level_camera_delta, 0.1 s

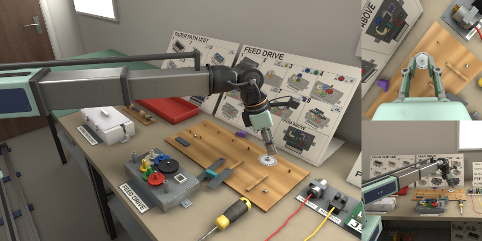R 247 451 616, 37 93 -7, -18 0 -98, 28. Base. Camera 512, -2 50 87, 100 4 0

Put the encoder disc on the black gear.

R500507499500500500500 B500500500
